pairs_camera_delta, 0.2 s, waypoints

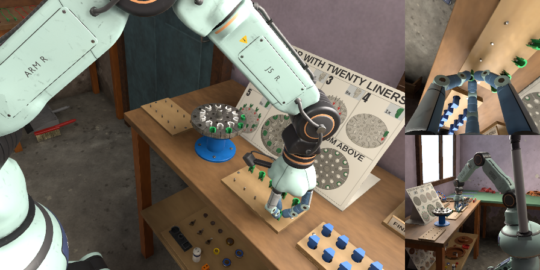R 172 166 682, -7 80 60, 78 -33 53, 7, tips 0 -12 146, 10 6 146, -10 5 146. Base. Camera 568, 7 -80 -60

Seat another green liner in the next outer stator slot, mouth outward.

position x=+0 y=-3 z=-2 grip=-7 thumb thumb_x=+0 thumb_y=+4 thumb_z=-2 index index_x=-6 index_y=-3 index_z=-3 middle middle_x=+6 middle_y=-3 middle_z=-3 | base forward=+0 left=+0 turn_left=+0.0
